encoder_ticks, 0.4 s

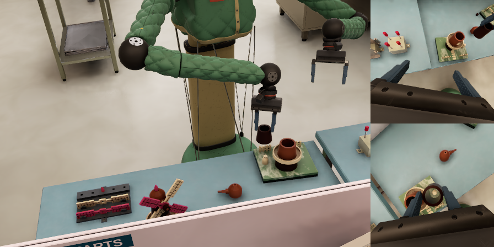R joints 86 31 -104 108 -119 84 113, 761 -67 224, 32 -20 -93, -52 -85 1, 51. L joints 20 53 -23 133 -129 80 20, 646 263 290, 49 -29 -82, -50 -87 0, 110. Torso joints 840. Base. Camera 1935 -626 1269, -77 16 -61, 27 96 -8
3025,2405,870,3276,689,3009,3335,51,2272,2646,1783,3560,580,2963,2272,110,840,0,0,2048

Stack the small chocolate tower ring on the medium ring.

3003,2310,906,3183,734,3100,3522,49,2273,2646,1783,3561,580,2964,2273,110,840,0,0,2048
